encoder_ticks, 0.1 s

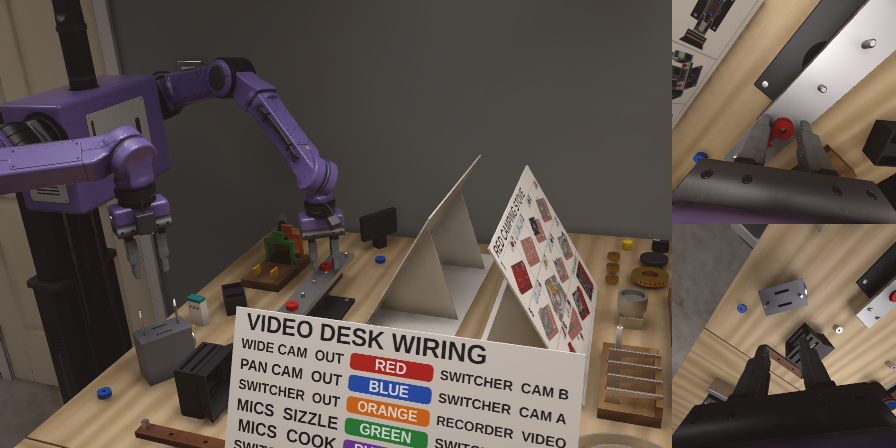R joints 125 78 58 118 -48 -109 112, 431 -341 251, 0 0 -100, 63 78 0, 39. L joints 110 -15 15 59 4 -59 164, 592 48 93, 0 0 -100, -85 -53 0, 36. Torso joints 807. Base. Camera 1196 -1230 755, -38 85 -37, 92 38 -8
3472,2932,2713,3390,1506,813,3319,39,3300,1880,2217,2724,2096,1372,3919,36,807,0,0,2048

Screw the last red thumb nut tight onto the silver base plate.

3472,2932,2713,3390,1506,813,3319,39,3298,1888,2229,2723,2078,1370,3861,36,807,0,0,2048
